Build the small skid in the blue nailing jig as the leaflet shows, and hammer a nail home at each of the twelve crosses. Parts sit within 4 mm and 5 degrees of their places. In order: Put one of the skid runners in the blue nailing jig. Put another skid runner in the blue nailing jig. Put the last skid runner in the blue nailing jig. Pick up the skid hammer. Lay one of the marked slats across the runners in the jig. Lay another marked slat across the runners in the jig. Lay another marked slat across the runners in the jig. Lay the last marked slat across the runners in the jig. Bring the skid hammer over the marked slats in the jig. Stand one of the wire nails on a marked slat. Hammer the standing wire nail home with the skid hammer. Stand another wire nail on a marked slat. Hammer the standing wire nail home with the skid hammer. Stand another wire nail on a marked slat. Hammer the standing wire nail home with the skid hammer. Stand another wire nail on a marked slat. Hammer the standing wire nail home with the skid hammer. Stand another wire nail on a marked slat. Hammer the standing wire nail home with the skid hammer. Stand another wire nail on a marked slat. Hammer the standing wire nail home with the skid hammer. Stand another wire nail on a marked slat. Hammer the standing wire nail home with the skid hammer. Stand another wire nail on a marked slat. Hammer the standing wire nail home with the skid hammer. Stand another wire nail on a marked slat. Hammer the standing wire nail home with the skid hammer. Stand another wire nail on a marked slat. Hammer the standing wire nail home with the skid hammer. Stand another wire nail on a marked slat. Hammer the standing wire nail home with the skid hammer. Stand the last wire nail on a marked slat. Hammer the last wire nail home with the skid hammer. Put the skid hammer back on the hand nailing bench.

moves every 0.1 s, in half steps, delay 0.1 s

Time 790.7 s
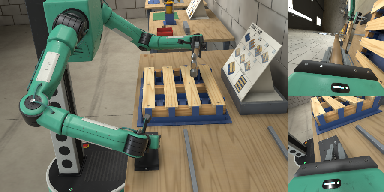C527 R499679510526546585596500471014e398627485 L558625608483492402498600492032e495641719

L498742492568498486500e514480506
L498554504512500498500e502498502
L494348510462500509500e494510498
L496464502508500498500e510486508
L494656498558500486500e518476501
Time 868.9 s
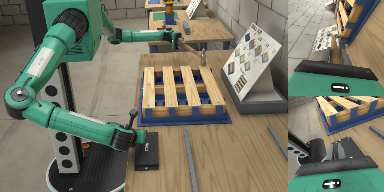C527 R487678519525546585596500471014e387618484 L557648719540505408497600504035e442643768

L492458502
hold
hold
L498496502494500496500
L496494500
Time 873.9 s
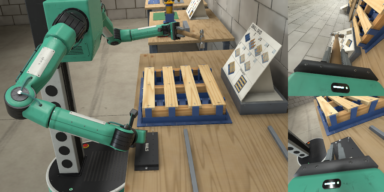C527 R487678519525546585596500471014e387618484 L554632716540491409503600492032e439644768

L445520416498502498500e460516493
L445520416498502500500e464520487
L445520414498502500500e467524483
L443522414498502498500e469526479
L445522416498502498500e473524477
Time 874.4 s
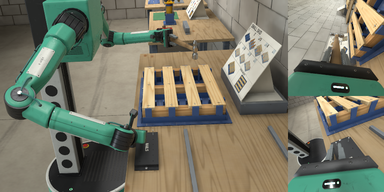C527 R487678519525546585596500471014e387618484 L540639693541495409501600495032e429647768

L449524422e477526475
L460538437496502498500e479532469
L472548457496502498500e481536463
L485548479e483534463
L494542492494500500500e487530464
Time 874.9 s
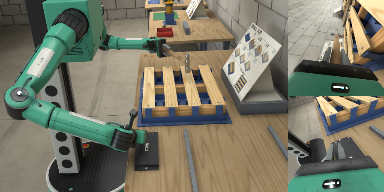C527 R487678519525546585596500471014e387618484 L529649675540498408501600498032e423652764

L502522502490500508500e497518478
L506504504487502516500e506508492
L510496506483502523500e512502498
L512494506481500529500e514498502
L512494508481500529500e514496504
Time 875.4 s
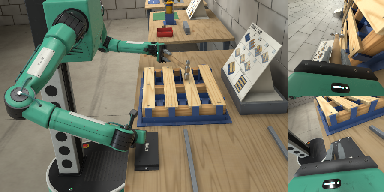C527 R487678519525546585596500471014e387618484 L530655674539498408488599493032e424653762

L512496508481502529500e514496504
L514498508481502531500e516498501
L514498508481502533500e516498501
L514498508481500533500e514498500
L514502506481500535500e514496500
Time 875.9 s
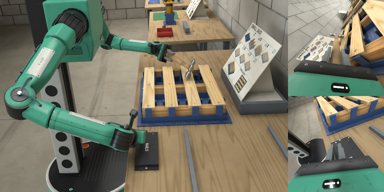C527 R487678519525546585596500471014e387618484 L534655676539498408458589480032e429650766

L512506506481502535500e516496501
L512508508483502535500e518494505
L512510506487502534500e518490507
L510510506487502534500e518488509
L510512504487502534500e518488507
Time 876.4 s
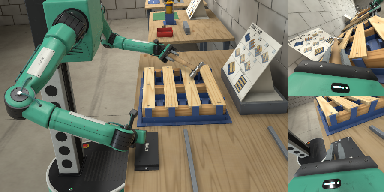C527 R487678519525546585596500471014e387618484 L538657678539496408432566468032e433648766

L510512504487504534500e514498500
L508512504487504534500e510506492
L506512504487504536500e510504496
L506512504489504536500e510504494
L504514502487504534500e508504492
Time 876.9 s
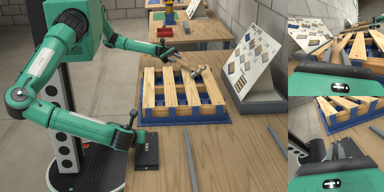C527 R487678519525546585596500471014e387618484 L542661679540496408414534461032e436648766

L502516502487506534500e512498498
L504514502487504534500e510502496
L502510502489504530500e504508494
L500504502493502522500e504504496
L498504502494502512500e502502498
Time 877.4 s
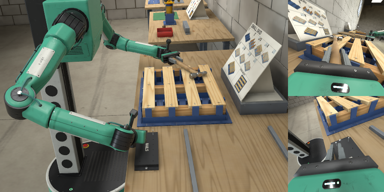C527 R487678519525546585596500471014e387618484 L543664679538497408408500462032e437650764

Le500502496
L496504500e500504496
Le498504496
Le498504498
Le498504496
L496504500504502502528e498504496
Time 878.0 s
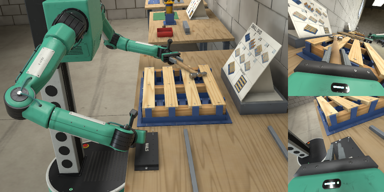C527 R487678519525546585596500471014e387618484 L544664679538498408408494462032e438649764

Le498504496
hold
hold
L498498502
hold
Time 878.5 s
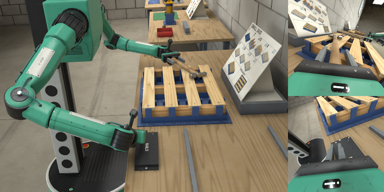C527 R487678519525546585596500471014e387618484 L543665679537500407407494463060e437650764

L498496504
L493480518
L483464539
L476452559500500494500e467476529
L474444571500500490500e459482523
L476452563500500492500e465486519
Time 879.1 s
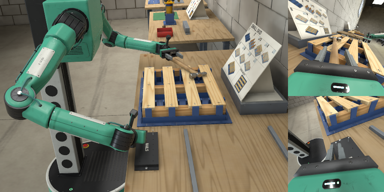C527 R487678519525546585596500471014e387618484 L541658687538499407407496462060e433646768

L482466547500500494500e472492511
L491482524
hold
hold
L498498500
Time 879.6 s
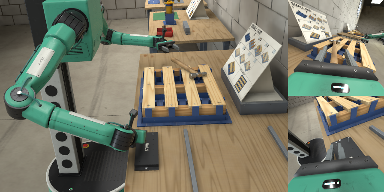C527 R487678519525546585596500471014e387618484 L537651697538498407407500462060e427643771

hold
hold
L498500500
L498502502
hold
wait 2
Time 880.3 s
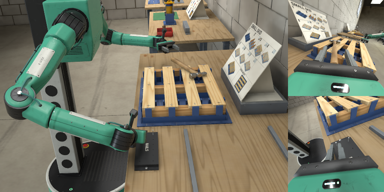C527 R487678519525546585596500471014e387618484 L537651697538498407407500462060e427644771

L502516488498500502500
L507536476
L511548466496498504500
L513552462496498506500
L515544459
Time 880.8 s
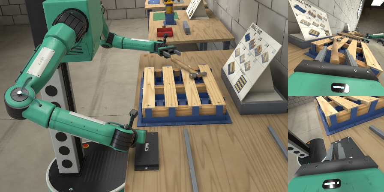C527 R487678519525546585596500471014e387618484 L539659691538497408408496462060e429648767

L515530459500500504500
L513520462
L513508468
L511504472
L509502476
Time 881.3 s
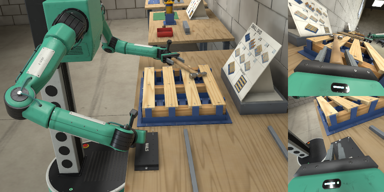C527 R487678519525546585596500471014e387618484 L543666681538497408408494462060e434654759

L504500486
hold
hold
hold
L498498502500500500460
L498498502498500500460
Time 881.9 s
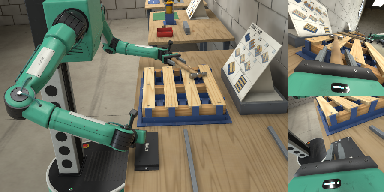C527 R487678519525546585596500471014e387618484 L544666678538497408408494462060e436655758

L498500500498500500460
L498500500500500500468
hold
hold
hold
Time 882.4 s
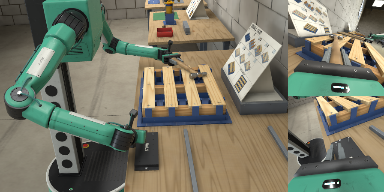C527 R487678519525546585596500471014e387618484 L544666678538497408408494462032e436655758

hold
L498500500502500494500
L496498500505498484500
L496492500509498476500
L494486498513498470500
L494482498515498463500
L492482498515498461500
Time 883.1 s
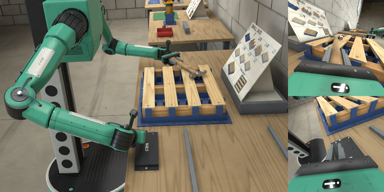C527 R487678519525546585596500471014e387618484 L543665678538497408408511461032e434657756

L490482496515498463500
L490484496515498463500e490504498
L488486496515498463500
L488486496515498463500
L486484496515498463500
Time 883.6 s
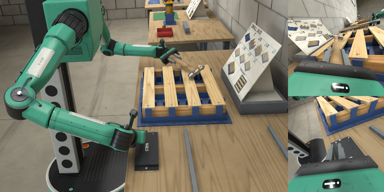C527 R487678519525546585596500471014e387618484 L541661677539497408419547465032e431658755

L486486496515498463500
L486488496515498463500
L486490496513498464500
L484490495513498464500
L484490495515498463500
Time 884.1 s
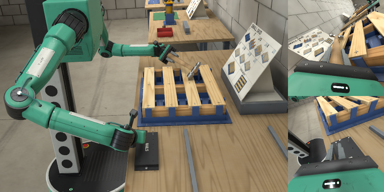C527 R487678519525546585596500471014e387618484 L537658676539497408440576473032e427660753

L484492495515498463500
L484494495513498464500
L482496495513498466500
L484494495513500468500
L484496497511500468500
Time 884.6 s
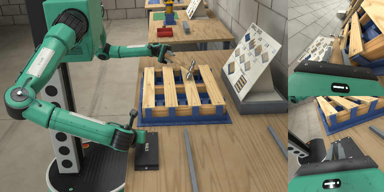C527 R487678519525546585596500471014e387618484 L533657674539498408470594485032e422663749

L484500497511500468500
L484500497511498470500
L486498496509500474500
L490490498505500482500
L494472500
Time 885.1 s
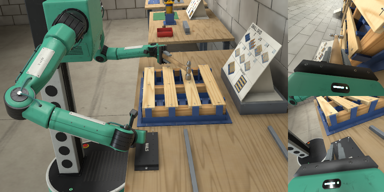C527 R487678519525546585596500471014e387618484 L530657672539498408497600496032e419665745

L498458500498500496500
L498454500e508494510
L498462500e506496504
hold
hold
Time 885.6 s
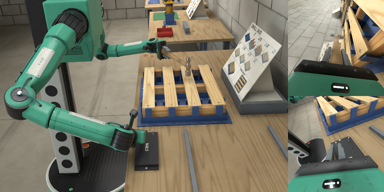C527 R487678519525546585596500471014e387618484 L529649672539500408500600500032e420662750

L498496502
L498494502492500496500
hold
L498494500492500496500
hold
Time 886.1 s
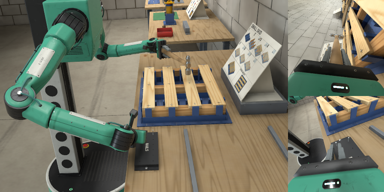C527 R487678519525546585596500471014e387618484 L529648672539498408501600498032e420663749

hold
R505504516 L496496502
R509510528
R507510522
R500508508
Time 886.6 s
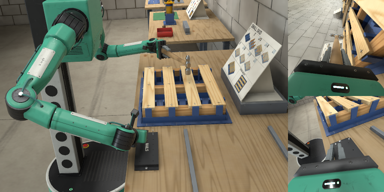C527 R488680521525546585596500471014e388620484 L529648672539498408501600498032e420663749

R498506500
R498504500
L498494500492500498500
hold
hold
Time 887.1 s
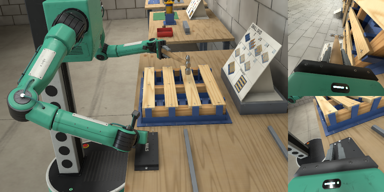C527 R489682522525546585596500471014e389621485 L529648672539497408501600497032e420663749

L498496502
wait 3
R498498502
hold
hold
R498498502500500500497
hold
R498498502500500500497
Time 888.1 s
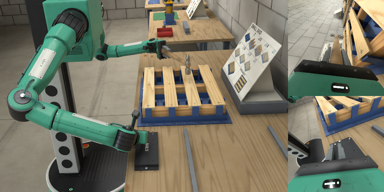C527 R489682522525546585596500471011e389621485 L529648672539497408501600497032e420663749

hold
R498498500500500498497
hold
hold
hold
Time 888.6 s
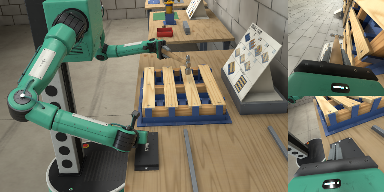C527 R489682522526545585596500472002e389621485 L529648672539497408501600497032e420663749

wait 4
R500492500
R500486500
R500478500
R500470502
R500454502
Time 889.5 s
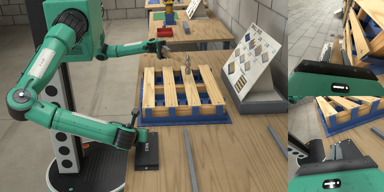C527 R489679522526545585596500471002e388620484 L529648672539497408501600497032e420663748

R500438504 L502494500
R510418514 L524486497492506496500
R523408527 L550478494490512496500
R544422547e531470479 L578470491490516496500
R560444564e557470472 L592468489488516496500
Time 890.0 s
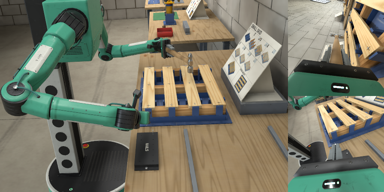C527 R493660526526546585596499471002e387613482 L537646671532495405501600495032e428664747

R571470574 L598464489486518494500
R571490576e593472473 L596464489488518496500
R562498566e582490485 L584464489490516496500
R554498556500502500500e558540508 L570470492490514496500
R552498556e547578524 L562474492488512498500
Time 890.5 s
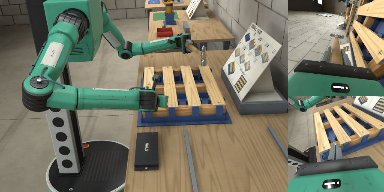C527 R511654545525546585596500472002e407607475 L562639668514489402502599489032e461659738

R560500566e561586532 L558476494490510498500
R573502575 L548480494492508498500
R579500581 L528484499
R575498581 L506492502492500500500
R573498582
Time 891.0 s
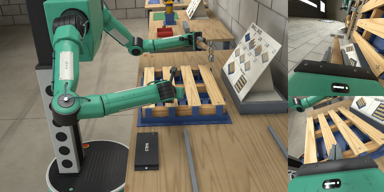C527 R530655564525545586596501472002e425627484 L574635666506486401501599486032e479652731

R575500581
R577500579
R577502579
R577502579500502498500
R575500579
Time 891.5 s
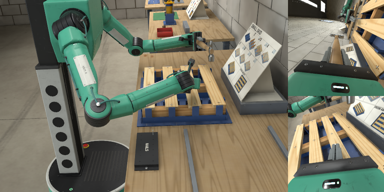C527 R551655585525545586596501472002e449639498 L574635666506486401501599486032e478652731

R575500579
R575502579 L498496500494500500500
R573504578 L498508500500500502500
R566508570 L498520498504500500500
R554516556498500498500 L496524496506500500500
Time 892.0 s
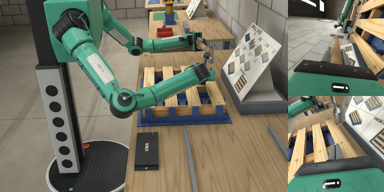C527 R571656606525545586596500471002e471643517 L574637666506489401500599489032e478652731

R537520539 L496520496502500500500
R517512519 L496508498498500500500
hold
hold
hold
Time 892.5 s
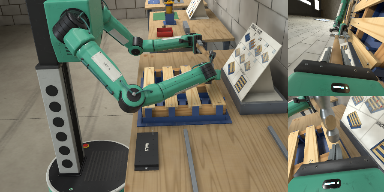C527 R578659613526545585596500471002e479643527 L574641666506494400500600494032e478651732

hold
hold
L498492498
L498490498
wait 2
R498498500 L498490500
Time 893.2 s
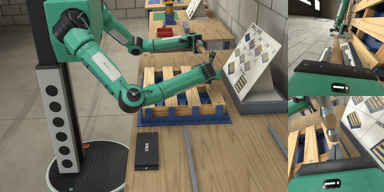C527 R578659613526545585596500471002e479643527 L574641666506494400500600494032e478651732

R498502500498500500500 L496466506486500498500
R498506498494500502500 L492438512476500499500
R498508498 L491418516468500497500
R498512498498500500500 L489410516466500497500
R498516500498500500500 L491416516468500499500
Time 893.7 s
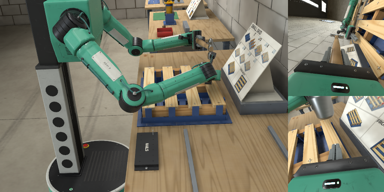C527 R578661613525548584596500471002e479642527 L573630668506482402501598482032e478652731

R498518500 L492432514474500499500e506498496
R498522500 L496460508e506494502
R498516500 Le506498496
hold
hold
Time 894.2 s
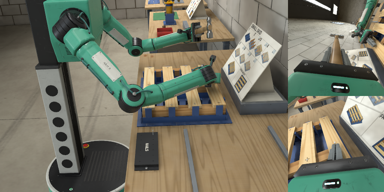C527 R578664613525548584596500471002e479643528 L572617671506467406501595467032e478652731

R496502500
R496498500
hold
hold
hold
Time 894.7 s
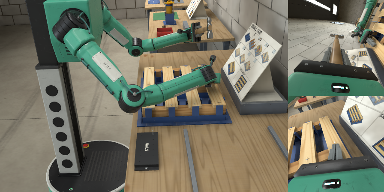C527 R578665613525549584596500471002e479643528 L572617671506467406501595468032e478652730

hold
hold
R496498498
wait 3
R498494500498500500500
R498492498496500500500
R498496498496500502500
R498502500496500502500
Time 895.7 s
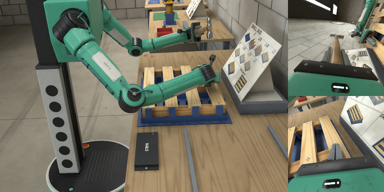C527 R578664613525550583596500471002e479643527 L572617671506468406501595468032e478652731

R498502500
R498500500
hold
R498498500
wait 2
L496496492
L495524480504500500500
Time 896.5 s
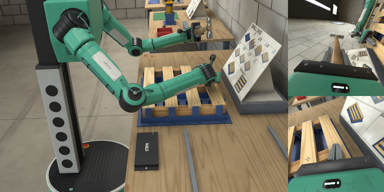C527 R578665613525552582596500471002e480642527 L572617670506468406501595468032e478652731

L505652464544500502500
L511740464572500503500
L500554500512500502500
L487300536434500496500e503506484
L483296535436500494500e506502486
